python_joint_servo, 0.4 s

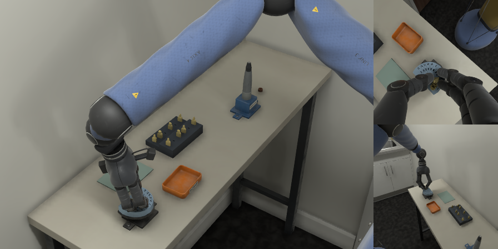R joints 127 -14 -123 90 -67 40 42, 673 201 90, -2 -28 -96, -80 58 -15, 6, tips 0 -15 177, 15 12 177, -15 14 178. Torso joints 571. Base. Camera -182 795 1126, 59 -52 -62, -66 -75 0
arm.servo_j([2.224, -0.241, -2.140, 1.562, -1.172, 0.702, 0.725])
arm.gripper.move(0.006)
arm.move_thumb(0.000, -0.015, 0.177)
arm.move_index(0.015, 0.012, 0.177)
arm.move_middle(-0.015, 0.014, 0.178)
torso.move(0.571)
base.move(0.000, 0.000, 0.000)

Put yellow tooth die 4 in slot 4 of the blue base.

arm.servo_j([2.220, -0.245, -2.144, 1.562, -1.173, 0.699, 0.724])
arm.gripper.move(0.000)
arm.move_thumb(0.000, -0.013, 0.176)
arm.move_middle(-0.015, 0.010, 0.176)
base.move(0.000, 0.000, 0.001)
